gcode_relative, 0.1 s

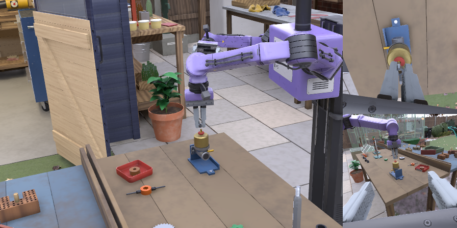R 396 -252 1060, 33 94 -7, 94 -32 11, 94. L 539 274 945, 0 0 -100, 99 -13 0, 12. Camera 822 1690 1543, -12 -93 -36, -99 15 -6

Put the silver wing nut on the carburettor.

T2 G91 G1 X-0.7 Y0.0 Z-0.1 A0.0 B0.0 C0.0 S0.0
